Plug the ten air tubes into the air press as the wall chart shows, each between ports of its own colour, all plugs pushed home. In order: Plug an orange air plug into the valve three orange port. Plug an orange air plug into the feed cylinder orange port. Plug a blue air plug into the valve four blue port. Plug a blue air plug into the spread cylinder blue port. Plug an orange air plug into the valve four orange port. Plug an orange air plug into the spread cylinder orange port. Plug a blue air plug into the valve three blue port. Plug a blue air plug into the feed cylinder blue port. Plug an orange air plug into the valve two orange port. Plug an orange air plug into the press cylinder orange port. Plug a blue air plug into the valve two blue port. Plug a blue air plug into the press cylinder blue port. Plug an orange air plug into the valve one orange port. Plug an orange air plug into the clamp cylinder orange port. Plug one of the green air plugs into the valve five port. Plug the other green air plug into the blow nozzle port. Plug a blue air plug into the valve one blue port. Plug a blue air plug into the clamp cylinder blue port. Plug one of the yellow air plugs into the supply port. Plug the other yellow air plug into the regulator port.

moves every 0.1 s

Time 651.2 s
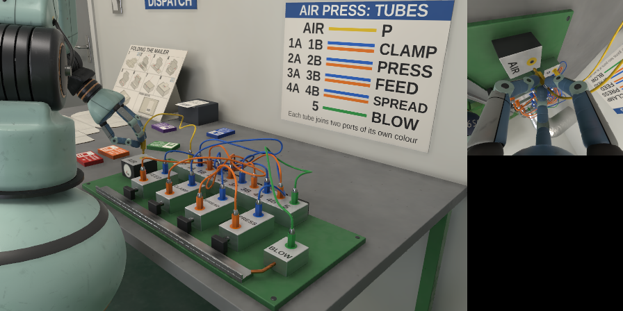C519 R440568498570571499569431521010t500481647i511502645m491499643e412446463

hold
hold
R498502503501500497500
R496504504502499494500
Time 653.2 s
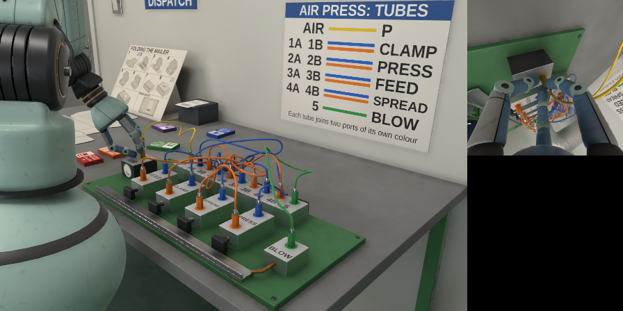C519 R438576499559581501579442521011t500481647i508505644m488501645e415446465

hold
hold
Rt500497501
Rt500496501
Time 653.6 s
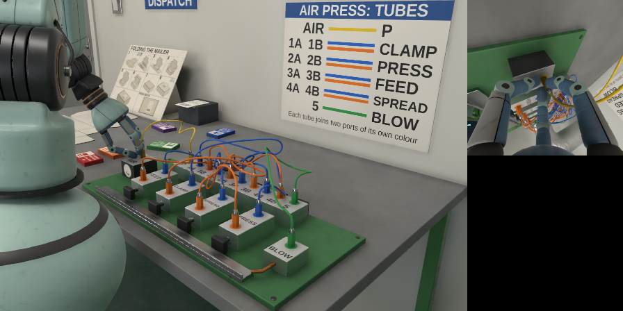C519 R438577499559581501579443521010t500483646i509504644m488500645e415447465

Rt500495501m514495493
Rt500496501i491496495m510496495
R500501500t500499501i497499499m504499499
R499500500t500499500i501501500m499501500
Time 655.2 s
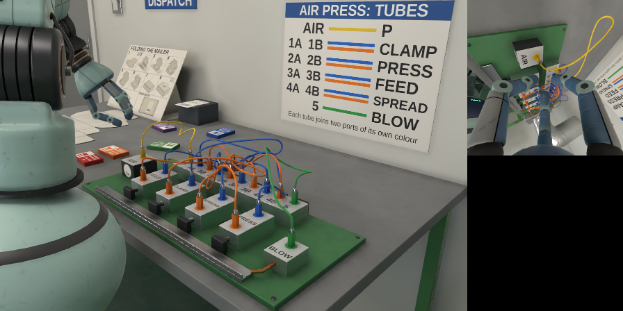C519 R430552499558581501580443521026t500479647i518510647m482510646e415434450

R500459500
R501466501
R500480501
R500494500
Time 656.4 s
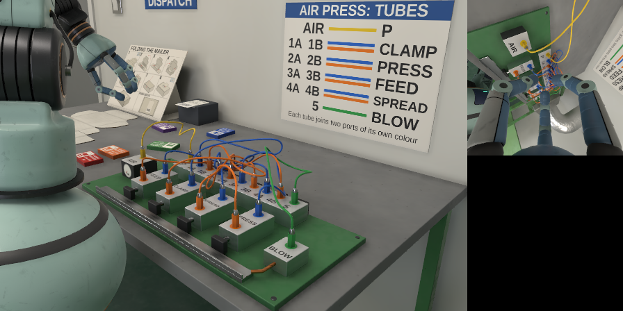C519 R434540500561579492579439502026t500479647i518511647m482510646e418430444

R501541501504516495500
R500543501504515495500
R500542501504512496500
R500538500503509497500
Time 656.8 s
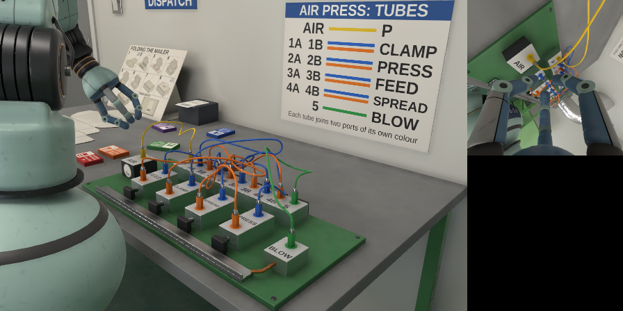C519 R434559500563575483573434483026t500479647i518511647m482510646e413442460

R500532499
R500525499501501500500
R500514499
R500505500
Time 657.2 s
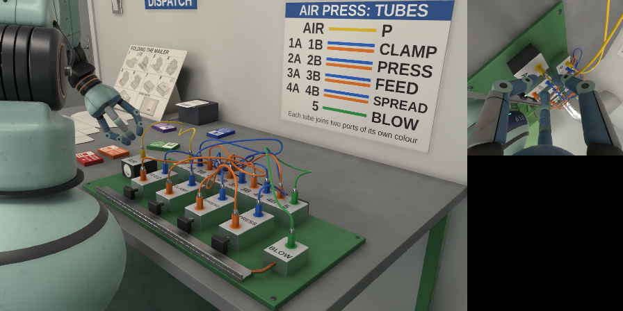C519 R434568500564575482572434480026t500479647i518511647m482510646e412449466

hold
hold
R503504499t500501500i499500500
R506508499t500505498i495497498m505497498
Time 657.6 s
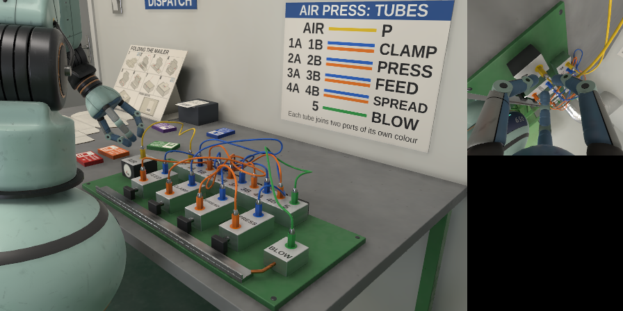C519 R435569500564575483573434480026t500479647i518511646m482510646e412449467

R507509498t500501500i499500500m501500500
R507509498t500505498i494496498m506497498
R508510499t500499501i501501501m499501501
R507509499i501500501
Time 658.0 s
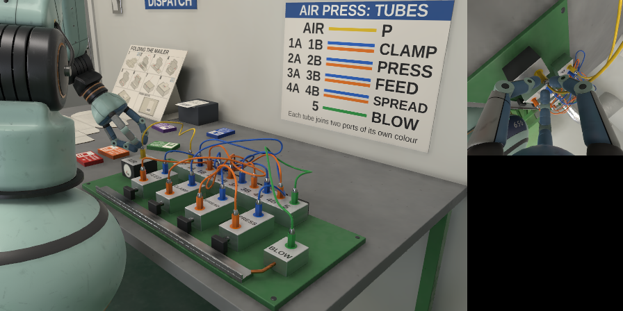C519 R438573499564575482572434480018t500482646i514509646m485509646e413451469

R504505499
hold
R500500500
hold
Rt500504500i493496501m507496501
Ri485492492m515492492
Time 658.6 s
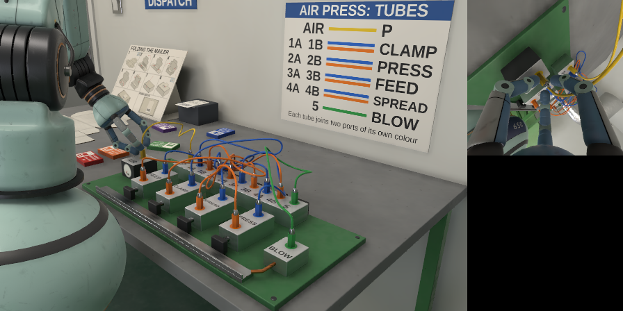C519 R439574499564575483573434480021t500482647i516509647m484509647e414452469

Rt500503500i485492492m515492492
Ri485492491m514492491
Ri485493491m514493491
Ri485494491m515494491
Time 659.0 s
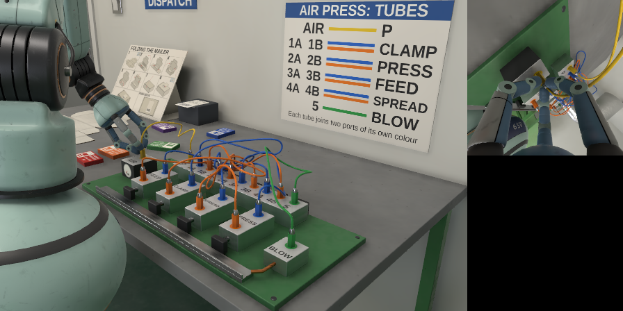C519 R439574499564575483572434480008t500484647i509504644m490504644e414452469

hold
Rt500501499
hold
Rt500502499
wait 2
R500503500
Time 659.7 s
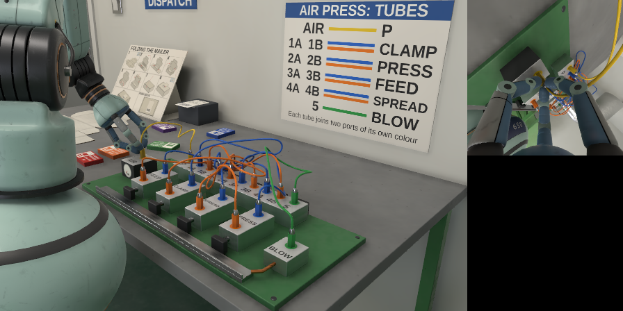C519 R439574499564575483572434480007t500485646i509503644m490504644e414452469

R501504500
R501505500
R501506500
R500508500t500499501
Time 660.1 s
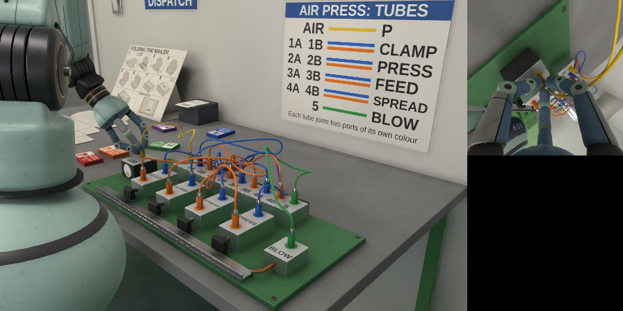C519 R439575499564575483572434480008t500486646i510505644m491505644e414452470

R500509500t500498501
R501509498t500497502
R502509497
R502509500t500499500
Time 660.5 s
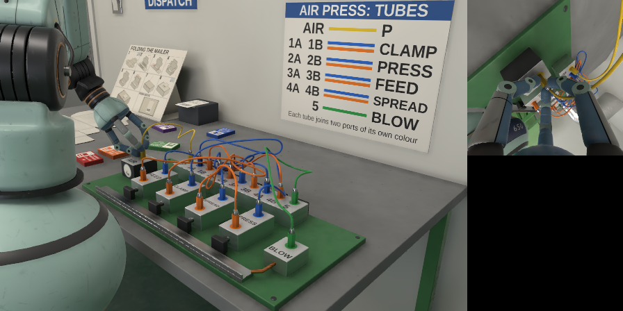C519 R439576499564575483572434480011t500483648i511506645m491507643e413453470

R502509503t500501499
R500507503
R498507501
R498507500
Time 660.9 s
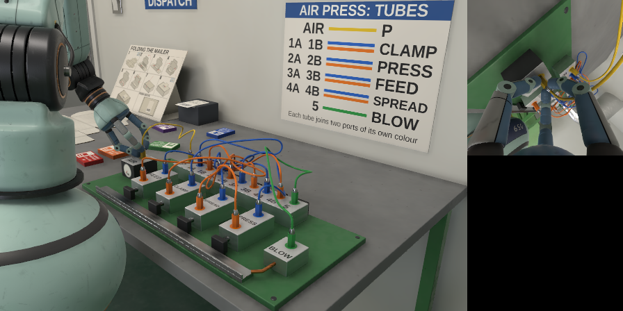C519 R439576499564575483572434480012t500484647i510508645m490508644e413454471

hold
hold
R500503500i492495496m508495496
R499499500i499500500m500499500
R499499500t500498500i502501500m498501500
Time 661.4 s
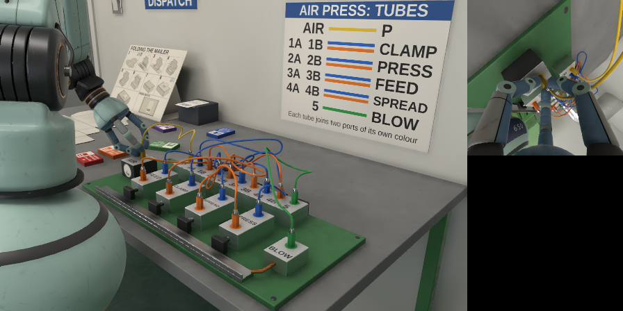C519 R439576499564575483572434480013t500484647i511508645m489508644e413453470

R500499500t500497500i502502500m498502500
R500497500500500502500t500497500
R500494500501500504500
R501492500502500505500t500498500i502500501m499500501
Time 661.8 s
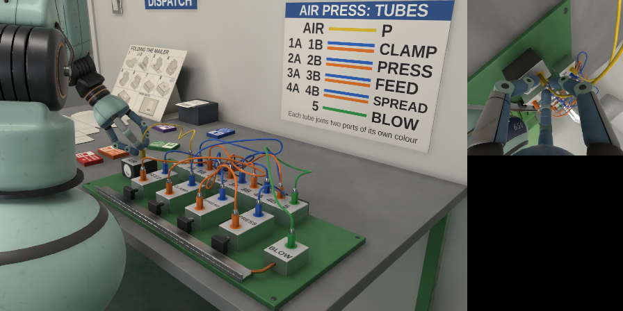C519 R438574499562577483574436480018t500481647i513510645m487510644e414451469

R501493500501500505500t500499500i503500501m497500501
Ri503500501m497500502
Ri503501501m497500501
hold
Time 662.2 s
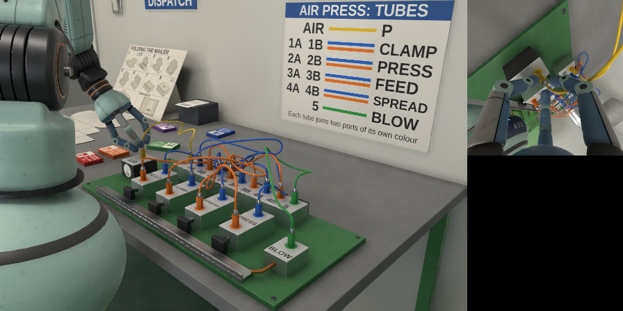C519 R439572499558580484577440479022t500480647i515509646m485510646e416448467

hold
hold
Ri501500500
Rm499500501
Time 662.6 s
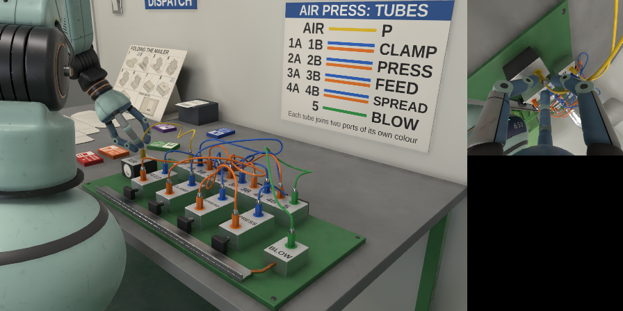C519 R439572499558580484577440479023t500480647i516510647m484510646e416448467

Rt500499500i502501500m498501501
hold
R500499500m499501500
R499499500i501500500
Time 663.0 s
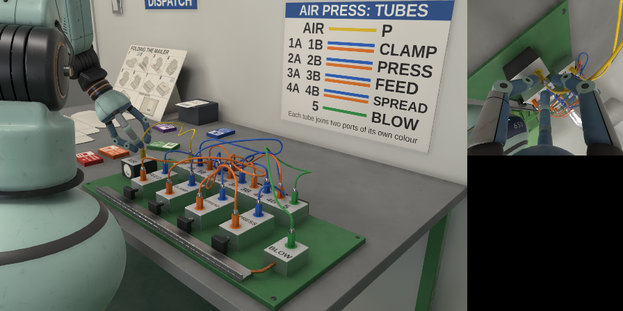C519 R439572499558580484577440479026t500479647i518511647m482510647e416448467

R499499500
R498498500
R497496501
R495492501
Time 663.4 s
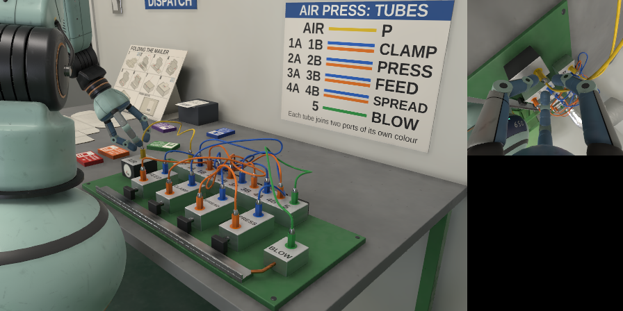C519 R438571500558580484577440479026t500479647i519511647m482511647e416448466

R493488502
R490483503
R488478503
R489469502
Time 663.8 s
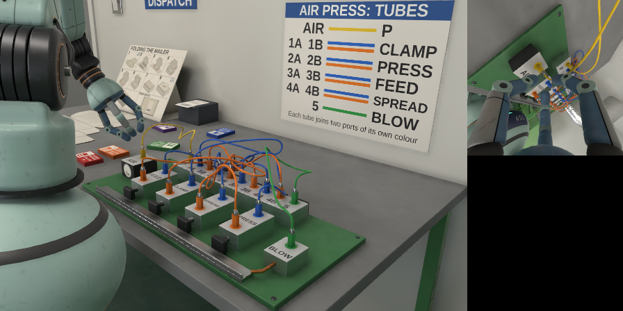C519 R433564501558580484577440479026t500479647i519511647m482511647e414444462

R492464498
R494465485
R495469471
R496474462
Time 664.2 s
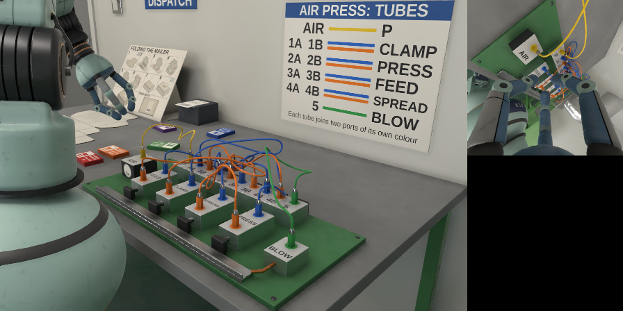C519 R430548494558580484577440479026t500479647i519511647m482511647e415434450

R496479460
R496483462
R496487468
R498493482
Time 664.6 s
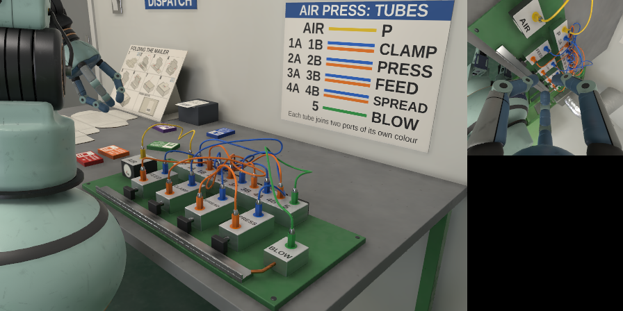C519 R429541478558580485577440479026t500479647i519511647m482511647e418426435

R500498494
hold
hold
R500500500
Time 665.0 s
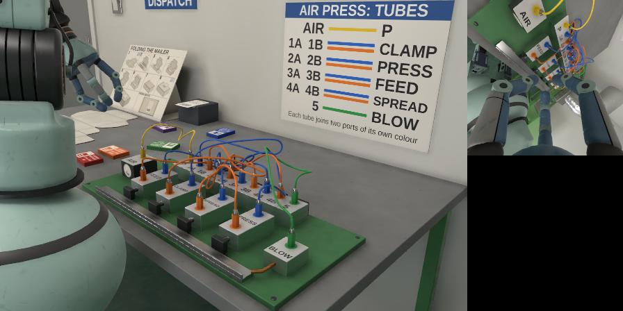C519 R429540477558580484577440479026t500479647i519511647m482511647e418426434

hold
hold
hold
hold
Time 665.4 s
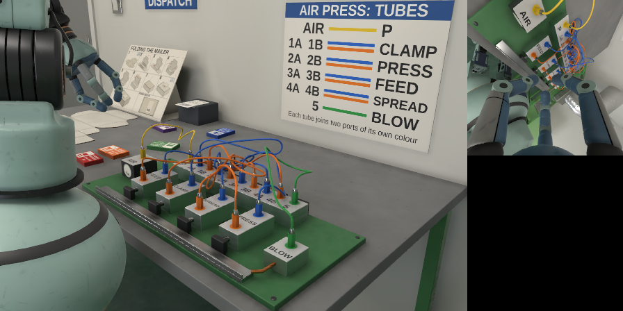C519 R428540476558580484577440479026t500479647i519511647m482511647e418426434

hold
hold
hold
